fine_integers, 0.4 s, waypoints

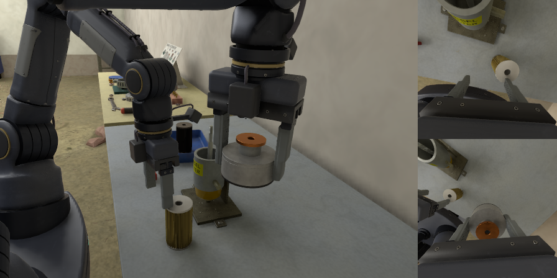R 421 -214 249, 1 0 -100, 65 -76 1, 73. L 328 -32 104, 2 -6 -100, 19 -98 6, 79. Base. Camera 242 -524 429, 33 86 -39, 94 -34 4
42112,-21397,24868,29451,10826,115,7316,32771,-3158,10426,30703,2907,195,7880,0,0,0

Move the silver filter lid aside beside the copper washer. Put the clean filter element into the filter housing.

42293,-25712,24980,29493,10851,-28,6200,33466,-3877,12641,31251,3018,-57,7950,23,-28,-6
